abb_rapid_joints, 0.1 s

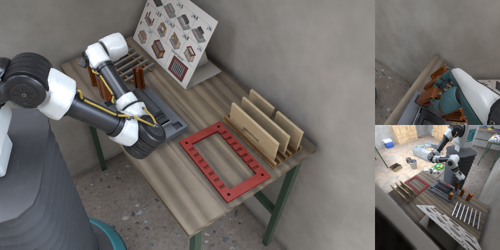R joints -7 46 131 50 -74 -1, 389 -284 158, 0 0 -100, 86 51 0, 19, tips 15 28 124, 24 62 125, 7 62 125, -10 43 56, -22 42 51. Torso joints 405. Base. Camera -652 -466 1071, 65 -8 -76, -11 -99 0
MoveAbsJ [-6.5,45.6,130.7,49.8,-74.1,-1.1], vmax, fine, tool0;
g_MoveTo 19.4;
Set_thumb [15.2,28.0,123.7];
Set_index [23.6,62.4,125.2];
Set_middle [6.6,62.3,124.9];
Set_ring [-9.8,42.6,55.9];
Set_little [-22.2,42.0,50.7];
Set_torso [405.2];
Set_base [0.0,0.0,0.0];

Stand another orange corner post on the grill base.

MoveAbsJ [-5.7,44.7,130.3,50.0,-75.2,-1.8], vmax, fine, tool0;
g_MoveTo 4.9;
Set_thumb [16.9,41.9,119.2];
Set_index [22.4,54.8,123.0];
Set_middle [5.9,55.5,122.5];
Set_ring [-9.9,42.7,55.8];
Set_little [-21.9,42.1,50.6];
Set_base [0.0,-0.1,0.0];
